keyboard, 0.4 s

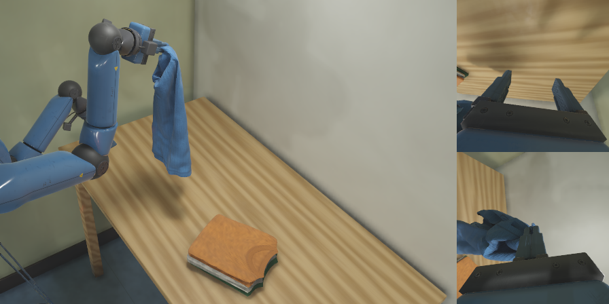R -151 617 1186, 46 45 76, 27 -89 36, 5. L -357 1065 1344, 49 87 8, -26 6 96, 82. Base. Camera 2016, 4 64 77, 100 -6 0

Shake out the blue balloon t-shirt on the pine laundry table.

R> d7 f31 s5 k2 j1 x1 L> d4 r25 s21 i3 e4 l13 x4
